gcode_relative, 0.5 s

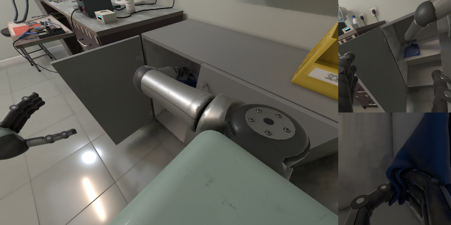R 602 -738 496, 21 -86 -47, -5 47 -88, 0, tips 0 -3 142, 23 15 147, 0 15 149, -23 15 147. L 527 50 727, 22 -97 -8, -89 -16 -43, 126, tips 0 76 145, 23 -74 147, 0 -74 147, -23 -74 147. Camera 109 -53 1031, 45 -44 -78, -69 -72 0

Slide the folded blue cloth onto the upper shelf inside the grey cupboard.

T1 G91 G1 X0.0 Y0.0 Z0.0 A0.0 B0.0 C0.0 S10.0
T1 M100 (thumb) 0.0 -21.5 2.5
